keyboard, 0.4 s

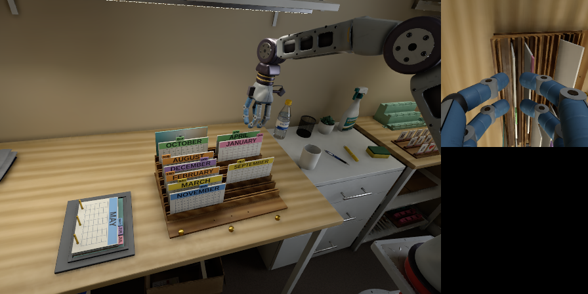R 165 449 791, -8 99 -9, 35 -6 -94, 11, tips 18 -14 146, 18 14 146, -18 14 146, -18 -14 146. Base. Camera 1458, 6 58 81, 100 -10 0

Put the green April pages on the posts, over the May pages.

> f12
